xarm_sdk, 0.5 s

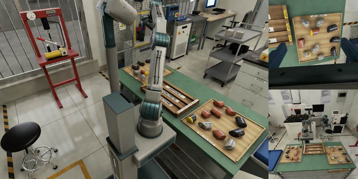R 413 478 481, -5 30 -95, -5 95 30, 110. Base. Camera -386 -467 886, 46 65 -60, 81 -59 -1
arm.set_servo_cartesian([412.9, 478.3, 480.6, 162.6, -1.8, -176.7])
arm.set_gripper_position(850)
base.move(0.0, 0.0, 0.0)

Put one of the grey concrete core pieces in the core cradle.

arm.set_servo_cartesian([404.6, 357.5, 478.5, 166.0, -2.2, -176.8])
